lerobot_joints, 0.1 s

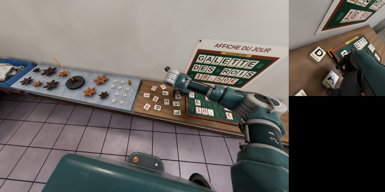R joints 72 32 -91 96 45 -106 129, 556 -140 915, 0 0 -100, 42 -91 0, 32, tips 15 14 125, 15 79 125, 6 44 74, -10 40 66, -21 39 59. Torso joints 754. Base. Camera 124 12 1464, 55 12 -82, 21 -98 0
{"j1.pos": 72.5, "j2.pos": 31.9, "j3.pos": -90.9, "j4.pos": 95.7, "j5.pos": 45.4, "j6.pos": -105.5, "j7.pos": 128.6, "grip.pos": 33, "thumb_x.pos": 14.9, "thumb_y.pos": 14.4, "thumb_z.pos": 124.6, "index_x.pos": 15.3, "index_y.pos": 79.1, "index_z.pos": 125.4, "middle_x.pos": 6.3, "middle_y.pos": 43.6, "middle_z.pos": 74.2, "ring_x.pos": -9.5, "ring_y.pos": 39.7, "ring_z.pos": 66.4, "little_x.pos": -21.5, "little_y.pos": 39.1, "little_z.pos": 59.3, "t1.pos": 754.3, "forward.pos": 0.0, "left.pos": 0.0, "turn_left.pos": 0.0}

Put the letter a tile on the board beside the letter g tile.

{"j1.pos": 72.0, "j2.pos": 29.3, "j3.pos": -90.1, "j4.pos": 91.5, "j5.pos": 48.1, "j6.pos": -109.2, "j7.pos": 135.1, "grip.pos": 33, "thumb_x.pos": 15.0, "thumb_y.pos": 14.5, "thumb_z.pos": 124.6, "index_x.pos": 14.6, "index_y.pos": 79.6, "index_z.pos": 124.9, "middle_x.pos": 6.3, "middle_y.pos": 43.7, "middle_z.pos": 73.5, "ring_x.pos": -9.6, "ring_y.pos": 39.7, "ring_z.pos": 66.5, "little_x.pos": -20.7, "little_y.pos": 38.9, "little_z.pos": 59.3, "t1.pos": 755.0, "forward.pos": 0.0, "left.pos": 0.0, "turn_left.pos": 0.0}
